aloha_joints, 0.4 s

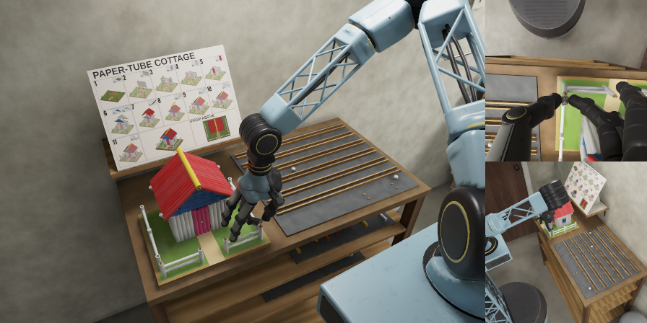R joints 35 60 63 129 -79 51 -3, 531 139 118, -1 1 -100, 7 100 1, 11, tips 0 -20 176, 30 95 176, 0 14 178, -30 95 176. Torso joints 605. Base. Camera -77 489 870, 70 -35 -62, -47 -88 -3
[0.607, 1.053, 1.096, 2.247, -1.387, 0.897, -0.059, 0.07, 0.000, -0.020, 0.176, 0.030, 0.095, 0.176, 0.000, 0.014, 0.178, -0.030, 0.095, 0.176, 0.605, 0.000, 0.000, 0.000]

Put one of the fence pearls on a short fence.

[0.595, 1.065, 1.074, 2.246, -1.411, 0.885, -0.044, 0.00, 0.000, -0.012, 0.173, 0.030, 0.095, 0.176, 0.000, 0.003, 0.173, -0.030, 0.096, 0.176, 0.605, 0.000, 0.000, -0.001]
